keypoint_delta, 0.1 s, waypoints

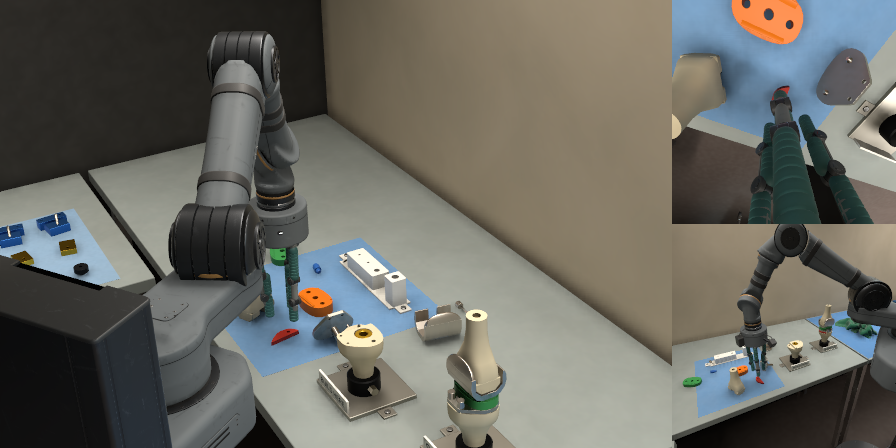R -143 1019 1631, 0 100 -2, 99 1 13, 36. Base. Camera 1081, -3 47 88, 100 5 0

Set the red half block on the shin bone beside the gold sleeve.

R496519504500500502500500501 B500500500
